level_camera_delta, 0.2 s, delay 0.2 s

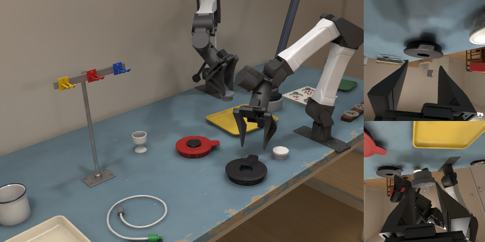R 130 524 1342, 58 68 -44, 61 -1 79, 49. L 193 621 1123, -32 62 -71, 89 -6 -45, 68. Camera 1489, -2 43 90, 100 5 0

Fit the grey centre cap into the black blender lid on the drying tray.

R500500500500500500490 L507538497502497499501
